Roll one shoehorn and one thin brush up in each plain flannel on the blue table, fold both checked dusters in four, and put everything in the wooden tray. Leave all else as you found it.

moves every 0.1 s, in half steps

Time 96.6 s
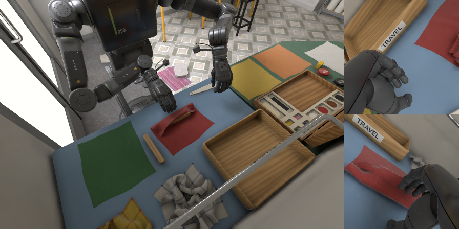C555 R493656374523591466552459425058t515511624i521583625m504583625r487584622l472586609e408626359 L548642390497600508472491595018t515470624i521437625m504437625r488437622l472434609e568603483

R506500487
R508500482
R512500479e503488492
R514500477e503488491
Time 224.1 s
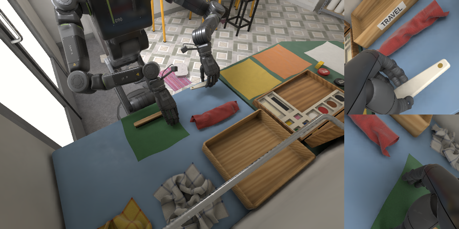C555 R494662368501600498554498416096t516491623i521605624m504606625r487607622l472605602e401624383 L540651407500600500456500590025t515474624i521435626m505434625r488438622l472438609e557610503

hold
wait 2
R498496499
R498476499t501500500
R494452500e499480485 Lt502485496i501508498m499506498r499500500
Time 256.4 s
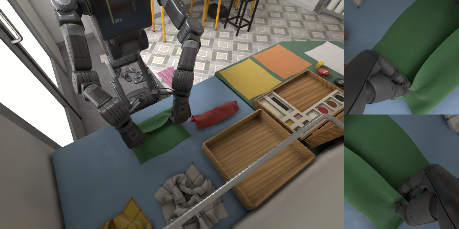C555 R459655335473585545561551440000t516543622i521556625m504556624r488553622l473555609e405622382 L497655358473585545474449582000t514457625i523449626m504449627r488453622l472451610e518599434

R501516503503500503500 L501516504e491492490
L502506505502500501500e493494496
R499500502500500500500 L501500503e493498496
hold
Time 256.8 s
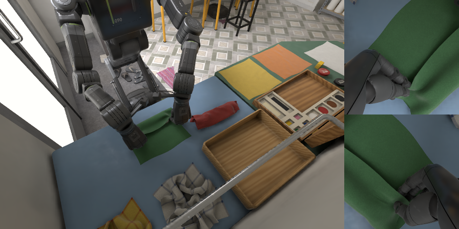C555 R459658335472584547561553441000t516543622i521556625m504556624r488553622l473555609e406621382 L497658358471584547475446581000t514457625i523449626m504449627r488453622l472451610e517598433

hold
hold
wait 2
R501496504 L501496504
hold
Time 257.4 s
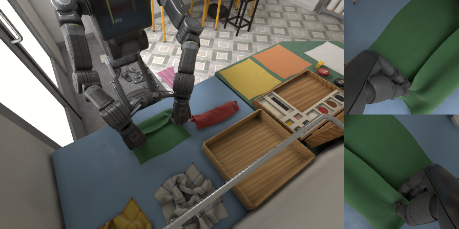C555 R459657335472584547561553441000t516543622i521556625m504556624r488553622l473555609e406621382 L497658358472584547475447581000t514457625i523449626m504449627r488453622l472451610e517598433

L501496504
hold
hold
R499496502498500499500 L501498503498500499500t502482494
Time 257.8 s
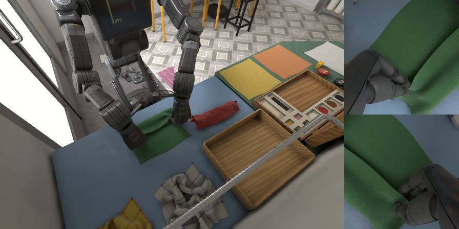C555 R459657335472584547561553441000t516543622i521556625m504556624r488553622l473555609e406621382 L497657358472584547475447581000t514457625i523449626m504449627r488453622l472451610e518598434

R499496502496500499500t500500499i500499499m500502501r500503500l499503500 L501496503496500499500t502490496i498504498m500501497r499495501l499496500
R499496502494500498500t500490501i500506500m500507501r500509500l499510500 L501496503495500496500t501508500i499493500m500490500r500490500l499490501
R502496501t499484503i500510501m500511502r500510499l500509500 Lt501515499i499487500m500485500r499478502l500483500
R502496501497500497500t499484503i500510501m500509501r500509499l499511500 L502496501496500499500t502517499i499483500m500487499r500485500
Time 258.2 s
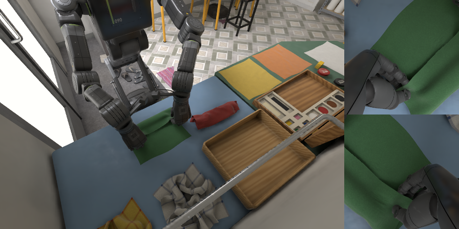C555 R459657334473586544561551439016t515533624i521563625m504564625r488562621l472564609e405622382 L497657358473586544474449582010t515465625i521442626m504439627r487438623l472438610e519599435

R502496501497500497500r500508500l500507500 L502496501496500499500i499485500m500491499r500489499l501493499
R501496503496500499500t500496500l500505500 L501496503496500499500t500506500i500493500l501494499
Rm500501500 Li500499500
L499498502
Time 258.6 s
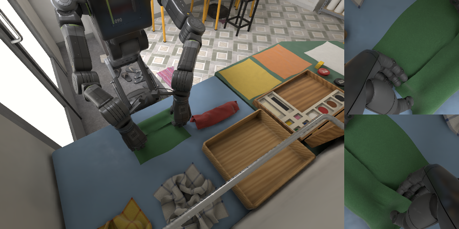C555 R459657334474587543562549438026t515526624i521567625m504567625r488568621l472570609e405623382 L498657358474587543474451583027t515474625i521432626m504433626r487432621l473431609e520599435

hold
hold
R503498497497500497500 L503498497495500496500
R505498491491500495500 L507498492491500495500
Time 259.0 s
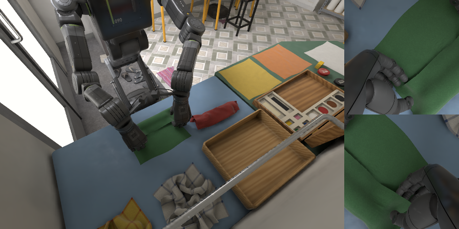C555 R460657334475588541563547438026t515526624i521567625m504567626r488568621l472570609e405623382 L498657357475588541473453584027t515474625i521433626m504433626r487432621l473430609e520599435

R507498486486500493500 L511498487486500493500
R510500482484500490500 L513500486484500490500
R510500482484500490500 L513500486484500490500
R510498484484500490500 L513500486486500491500
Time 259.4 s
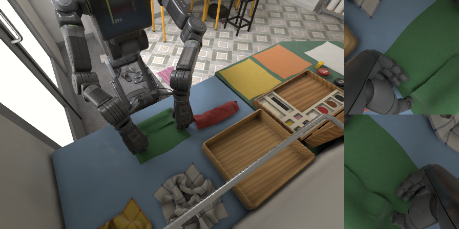C555 R462658329481593532565536433026t515526624i521567625m504568626r488568621l472570609e403625383 L501658353481593532470464588027t515474625i521433626m504433626r487432621l473430609e522600436

R506498487487500494500 L510498489487500494500
R505498491491500495500 L506498494491500495500
hold
R502498501 L502498501498500499500
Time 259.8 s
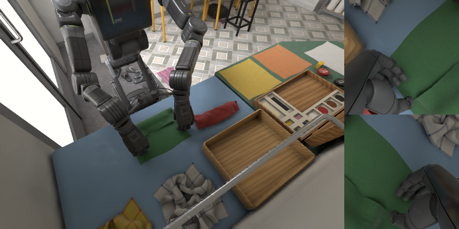C555 R463658327484595527566531432026t515526624i521567625m504568626r488568621l472570609e402626384 L502658351484595527469469590027t515474625i521433626m504433626r487432621l473430609e523600437

hold
hold
hold
R503486497493494496500t500494500i500506500m500505500r500506500l500506500 L503488497492506499500t500503500i500496500m500496500r500496500l500496500
R506476489489486490500t500489500i500512500m500511500r500511500l500511500 L505478491486514497500t500509500i500490500m500490500r500490500l500491500
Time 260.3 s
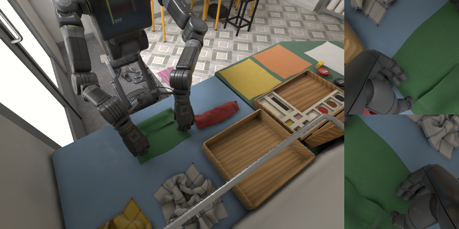C555 R464657326485596524569527433031t515524624i521570625m504570626r488571622l472573609e402626384 L503657350485596524472473592030t515475625i521431626m504431626r487430621l473428609e524600438

R508472484486478485500t500487500i500513500m500513500r500512500l501510500 L507472486480522495500t500513500i500487500m500487500r500487500l500489500
R508474482486472485500l500508500 L508474482479528495500
R510484484486468485500r500504500 L508484482480532495500l500495500
R510492484487466487500 L506492483482534496500l500497500
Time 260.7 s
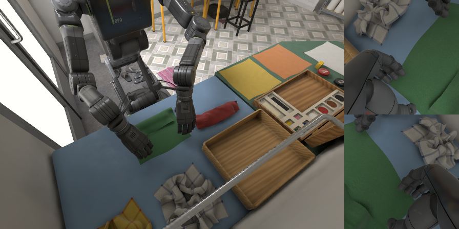C555 R466653322492599512584513447053t515513624i521581625m504581626r488581622l473583609e400625383 L505653346493599513491487599053t515487625i521420626m504419626r487419621l473418609e527600440

R509498486489466488500l500501500 L505498485484534497500
R508498488491466489500 L505500485486534497500
R509502492491464490500 L503504484489536496500
R509504492490462492500 L499504485489538496500
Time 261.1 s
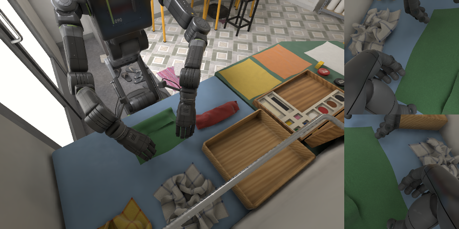C555 R468654319497600504595504470054t515512624i521581625m504581626r488581622l473583609e400623381 L506654341498600505516496599054t515488625i521419626m504419626r487419621l473417609e527601440

R508506494492464493500 L498506487491536497500
R508506496496468494500 L497506490492534497500
R506506500497474497500 L498506495494528498500
R504504501498480499500 L499504497496520499500
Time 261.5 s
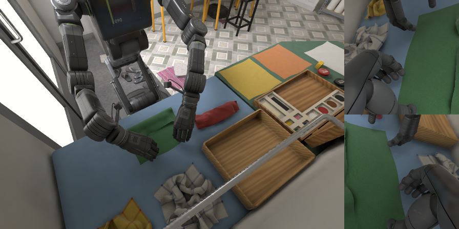C555 R469656318500600501600500491054t515512624i521581625m504581626r488581622l473583609e402620379 L505655339500600500538500593054t515488625i521419626m504419626r487419621l473417609e523602438

L498500499
hold
R501498503498500499500 L499498504500500500500
hold
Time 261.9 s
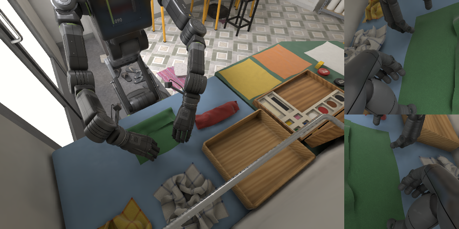C555 R470656317500600500600500494054t515512624i521581625m504581626r488581622l473583609e402619379 L505656339500600500540500592054t515488625i521419626m504419626r487419621l473417609e522602437

hold
R499502502 L501502503
R499508502 L501508503
R501514503 L501514503
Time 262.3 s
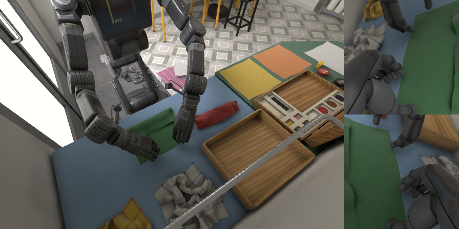C555 R470657317500600500600500494054t515512624i521581625m504581626r488581622l473583609e402619379 L505657339500600500540500592054t515488625i521419626m504419626r487419621l473417609e522602437

R501516503 L501516503
R501516503 L499516502
R501514503 L501514503
R501510503 L501510503
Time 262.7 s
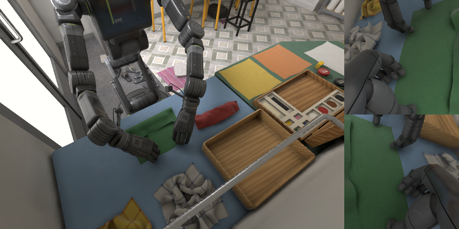C555 R470661317500600500600500494054t515512624i521581625m504581626r488581622l473583609e403620380 L505661338500600500540500592054t515488625i521419626m504419626r487419621l473417609e520604437

R499506502 L501508503
R499504502
hold
hold
R503502503t500501500m500499500r500496500l500495500 L499504502t500499500i500501500r501505500l500505500
